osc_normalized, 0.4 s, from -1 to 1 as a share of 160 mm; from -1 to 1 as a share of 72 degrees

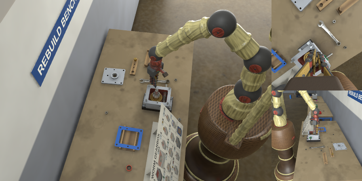R 527 62 168, 0 0 -100, -21 -98 0, 6. Base. Camera 112 830 1465, 32 -43 -85, -84 -55 -4

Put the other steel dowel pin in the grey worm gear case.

[-0.009, -0.002, -0.014, 0.000, 0.000, 0.000, 1.00, 0.000, 0.000, 0.000]
